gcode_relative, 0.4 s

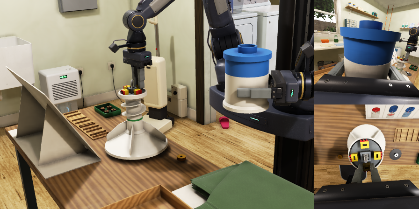R 457 -230 984, 0 0 -100, 9 -100 0, 19. L 461 269 1091, 73 -68 0, -68 -73 0, 98. Base. Camera 1086 877 1356, -50 -80 -34, -83 55 -5

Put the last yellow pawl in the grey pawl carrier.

T1 G91 G1 X-0.2 Y-0.4 Z-4.1 A0.0 B0.0 C0.0 S0.1
T2 G91 G1 X0.0 Y0.0 Z0.0 A0.0 B0.0 C0.0 S88.0
